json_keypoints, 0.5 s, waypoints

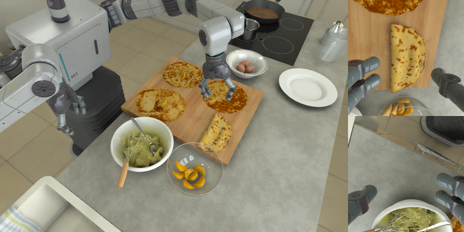R 383 -268 191, 0 -1 -100, -47 88 -1, 69, tips 0 -44 144, 12 43 145, -12 43 145. L 731 94 192, 24 1 -97, 97 5 24, 61, tips 0 39 146, 12 -38 147, -12 -38 146. Camera 883 -449 761, -33 52 -79, 84 54 0
{"right": {"points": [382.3, -267.1, 311.4, 403.4, -307.5, 191.7, 361.6, -228.4, 191.0], "thumb": [0.0, -43.7, 143.9], "index": [11.5, 42.8, 145.4], "middle": [-11.5, 42.8, 145.3]}, "left": {"points": [702.4, 93.3, 309.1, 769.7, 96.5, 201.9, 691.5, 92.4, 182.9], "thumb": [0.0, 39.3, 145.7], "index": [11.5, -38.4, 146.5], "middle": [-11.5, -38.4, 146.5]}}

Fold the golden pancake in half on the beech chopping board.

{"done": true}
